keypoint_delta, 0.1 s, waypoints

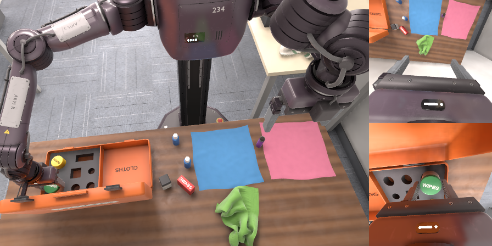R -488 874 257, 0 100 0, -99 0 -12, 58. L 222 447 261, 0 100 0, 99 0 12, 110. Base. Camera 939, -1 86 51, 100 2 0

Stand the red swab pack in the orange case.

R501460500498501500498499500 L500500500500500501500500501 B500500500
